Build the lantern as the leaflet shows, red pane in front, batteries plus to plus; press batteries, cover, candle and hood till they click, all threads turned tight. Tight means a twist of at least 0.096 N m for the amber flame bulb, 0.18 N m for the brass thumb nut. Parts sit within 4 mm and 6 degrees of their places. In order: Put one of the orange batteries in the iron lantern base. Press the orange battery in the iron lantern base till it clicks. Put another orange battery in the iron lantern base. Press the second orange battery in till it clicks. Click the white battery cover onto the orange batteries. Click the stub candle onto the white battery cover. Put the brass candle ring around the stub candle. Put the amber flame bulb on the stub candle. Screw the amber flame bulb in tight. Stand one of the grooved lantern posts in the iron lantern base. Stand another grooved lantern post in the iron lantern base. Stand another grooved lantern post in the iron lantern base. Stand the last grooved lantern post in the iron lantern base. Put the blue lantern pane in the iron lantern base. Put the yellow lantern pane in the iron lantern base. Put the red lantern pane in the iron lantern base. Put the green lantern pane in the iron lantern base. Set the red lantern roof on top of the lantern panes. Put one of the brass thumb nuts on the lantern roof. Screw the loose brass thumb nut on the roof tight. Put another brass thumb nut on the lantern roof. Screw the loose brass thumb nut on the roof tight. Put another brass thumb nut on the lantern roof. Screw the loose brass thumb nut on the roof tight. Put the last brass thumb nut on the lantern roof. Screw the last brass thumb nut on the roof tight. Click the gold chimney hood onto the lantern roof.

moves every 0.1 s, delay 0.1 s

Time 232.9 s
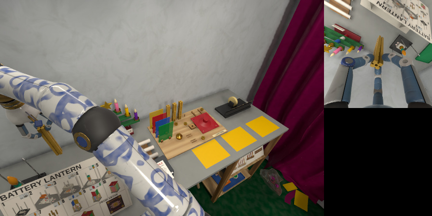C540 R388609349493598517410501455022t500481646i517510646m483510646e467564307

B501552499
B501551500
B500549500
B500548500
B501546500
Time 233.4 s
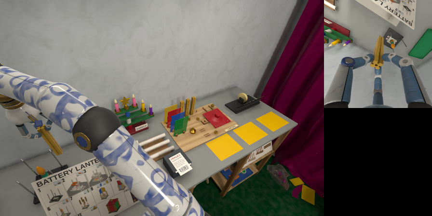C540 R388609349492598517410501455022t500481646i517510646m483510646e467564307

B501544500
B500541499
B500539499
B501536500
B501534500
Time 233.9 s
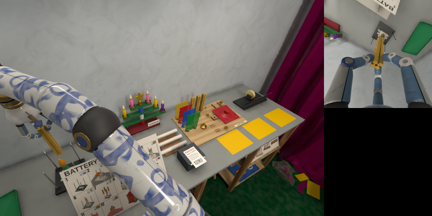C540 R388609349493598517410501455022t500481646i517510646m483510646e467564308

B500531500
B500528500
B500524500
B500520500
B500517500
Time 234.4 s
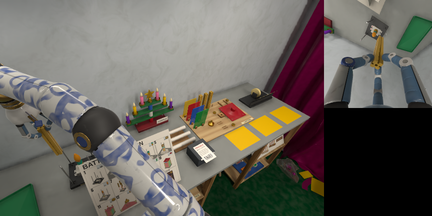C540 R388609349493598517410501455022t500481646i517510646m483510646e467564307

B501514500
B501510500
B500506500
hold
hold
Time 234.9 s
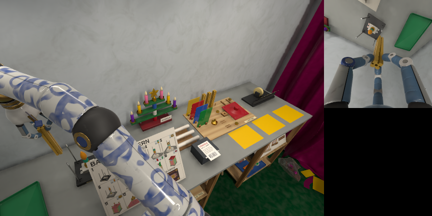C540 R388609349493598517410501455022t500481646i517510646m483510646e467564307

hold
R502510498
R504520496
R506529495499499499500
R507533494
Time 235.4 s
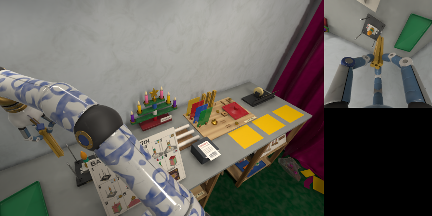C540 R389613348493598517410501456022t500481646i517510646m483510646e469562307

R504528496
R503519498m508496497
R501510500
hold
hold
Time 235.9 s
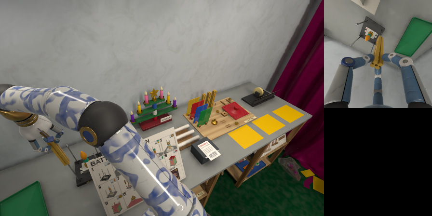C540 R391625346493599516411501455022t500481646i517510646m483510646e471560308

R500501499
hold
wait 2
R501499500
R501498500
R501497500
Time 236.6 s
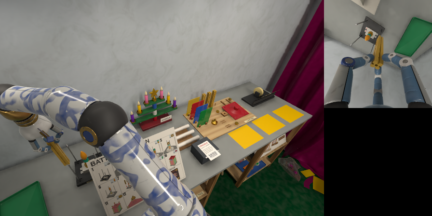C540 R391625346493599516411501455022t500481646i517510646m483510646e471560308

R501497500499499500500
R501497501499499501500
R502499502499499502500
hold
R501502500
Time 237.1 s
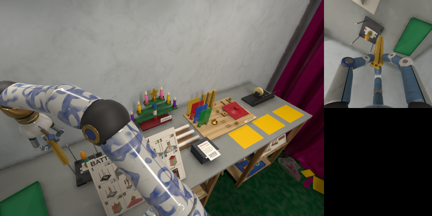C540 R391623347491599514412499453023t500481646i517510646m483510646e472559308

hold
hold
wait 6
R500501501
R500502502
R499503502
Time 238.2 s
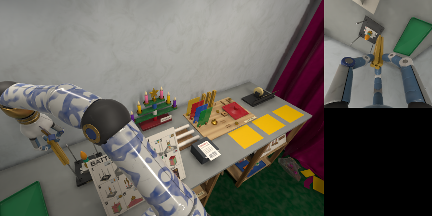C540 R391624347491599514412499453022t500481646i517510646m483510646e472559308

R499503501
R500504500
R501504500m510495496
R502505500
R502505499
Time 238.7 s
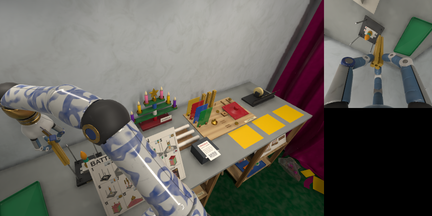C540 R391625347491599514412499453022t500481646i517510646m483510646e472559309

R502505498
R503505498501499500500
R503505498
R503505499501500501500
R502505499
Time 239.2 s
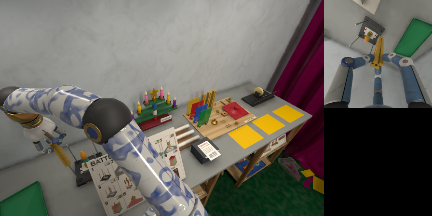C540 R392628347491598515412499452022t500481646i517510646m483510646e473558308

R502506499
R500506500
R500506500
R499506500
R499506500
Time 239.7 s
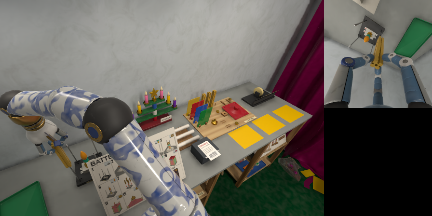C540 R392630346490598516412499453022t500481646i517510646m483510646e474558308

R498505501
R498505501
R498506500
R498506500
R499506500
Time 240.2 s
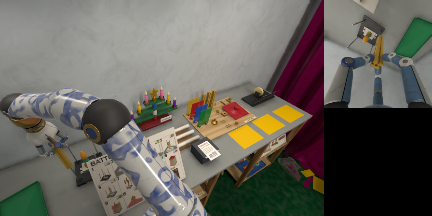C540 R391633347490598516412499453022t500481646i517510646m483510646e473559309

R500504500
hold
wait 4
R500505500
R500510500
R500514500
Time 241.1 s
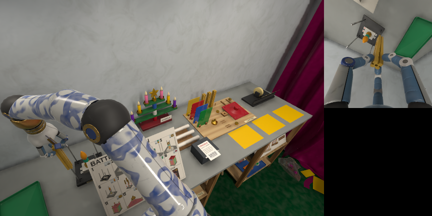C540 R391635347490598516412499453022t500481646i517510646m483510646e472560309

R501517500
R501521500
R500525500
R499527499
R500527499
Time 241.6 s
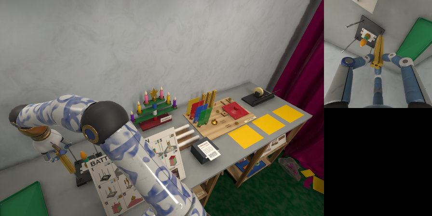C540 R391645347491598516412499453022t500481646i517510646m483510646e471562310

R501527500
R501527500
R500527500
R500527500500501500500
R500526499
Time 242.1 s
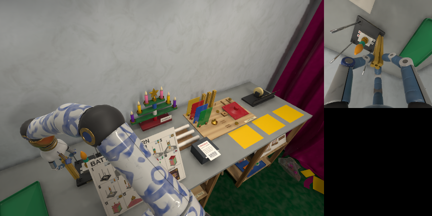C540 R391659347491598516412499453022t500481646i517510646m483510646e467566312

R500522500
R500517500
R500511499
R500507499
R500505500
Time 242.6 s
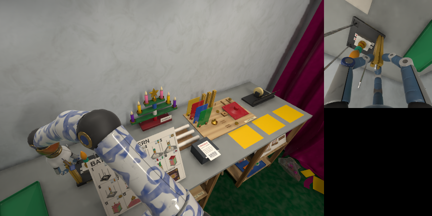C540 R391669347491598516411499454022t500481646i517510646m483510646e465570313

R500504500
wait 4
Rt500503499i495497498m505498498
Rt500499500i499500500m501500500
Ri501501500m499500500
Rt500499500i501501500m499501500
Rt500498500i502501500m498501500
hold
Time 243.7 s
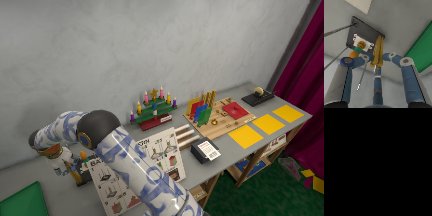C540 R391671347491598516411499454026t500479646i518510646m482510646e464571313

hold
Ri502501500m499501500
R500493500t500499500m499501500
R500480500m499501500
R502467502t500499501m499501500
R506456506
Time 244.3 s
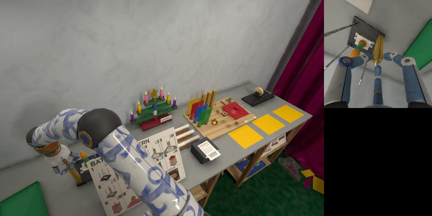C540 R391665347491598516411499454031t500476646i521512646m480512646e465569313

R515460515t500498500i502501500m498501500
R526475528t500498500
R534490537
R538500540
R538503540
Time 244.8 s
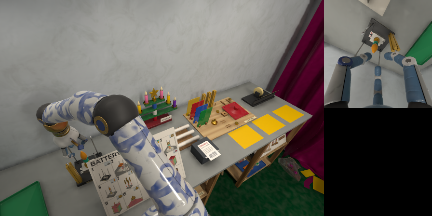C540 R405650362491598516411499454035t500474647i522513647m478513647e478560316

R538504540
R538504540
R538505540
R538505540501501500500
R538504540
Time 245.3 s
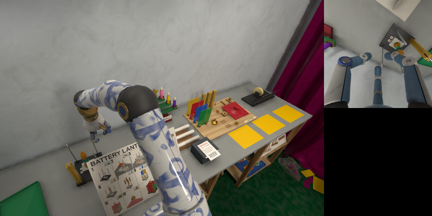C540 R423652382491598516411499454035t500474647i523513647m478513647e487560323

R538504539
R538504540
R538504540
R539504539
R540505538
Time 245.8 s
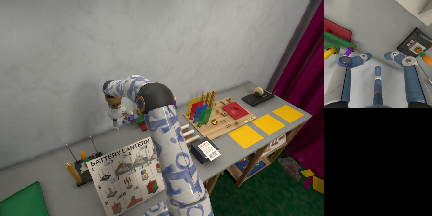C540 R444654403491598516411499454035t500474647i523513647m478513647e496564332

R541505536
R543505533501500500500
R545505530
R547505528501501500500
R548505527501501500500
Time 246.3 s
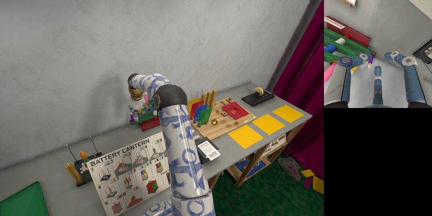C540 R467656422491598517411500454035t500474647i523513647m478513647e507570341

R542504522
R531504516501500500500
R518502509
R507502503
hold
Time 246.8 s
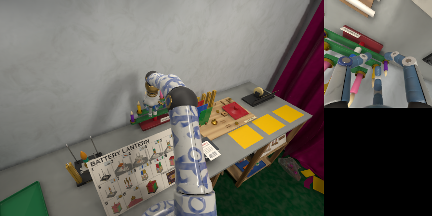C540 R483657431491598518411500455035t500474647i523513647m478513647e515575345

hold
hold
B500499500
B500495500
B500490500
R501501501 B500484501
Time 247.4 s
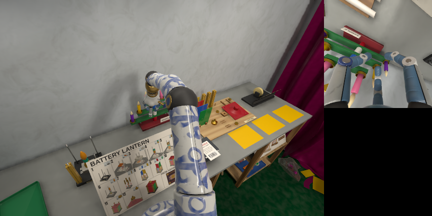C540 R483657431491598518411500455035t500474647i523513647m478513647e516575345

B500478501
B500473501
B500468500
B500463501
B500459501
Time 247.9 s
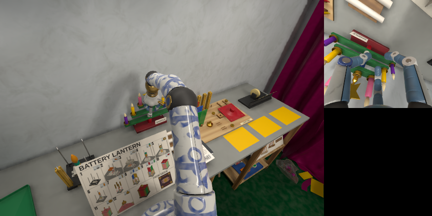C540 R483657431491598518411500455035t500474647i523513647m478513647e516575345

B500455501
B500451501
B500447501
B500445501
B500443502
